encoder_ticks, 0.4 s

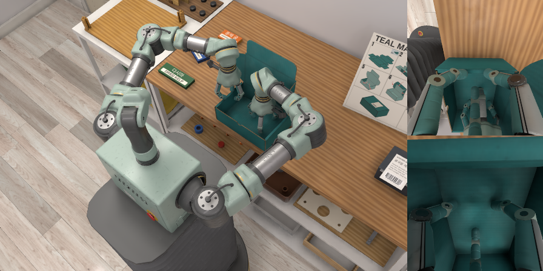R joints 97 16 -104 91 -111 92 78, 505 -37 17, 0 1 -100, -85 53 0, 70, tips 0 -45 146, 36 21 146, -36 22 146. L joints 99 28 -93 100 -118 110 67, 487 104 96, 1 0 -100, 86 50 1, 36, tips 0 27 147, 21 -12 146, -22 -13 147. Torso joints 312. Base. Camera -248 -616 1346, 35 45 -83, 67 -74 -12
3146,2232,862,3080,785,3095,2933,70,0,-45,146,36,21,146,-36,22,146,3173,2364,994,3191,708,3294,2815,36,0,27,147,21,-12,146,-22,-13,147,312,0,0,2048

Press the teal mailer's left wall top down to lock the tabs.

3134,2228,854,3076,773,3083,2934,87,0,-48,146,46,27,149,-47,24,147,3195,2362,998,3177,727,3313,2795,41,0,28,147,25,-15,148,-23,-14,147,312,0,0,2048
